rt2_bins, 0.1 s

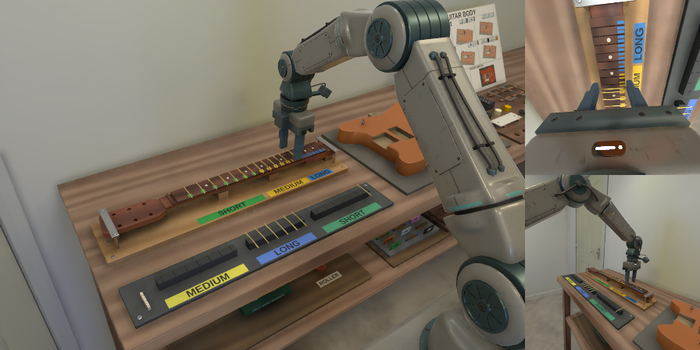R 671 -98 67, 1 0 -100, -100 0 -1, 50. Base. Camera -46 468 650, 67 -45 -59, -54 -84 3

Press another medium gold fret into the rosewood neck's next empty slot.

0 127 127 124 128 128 128 162 128 128 128
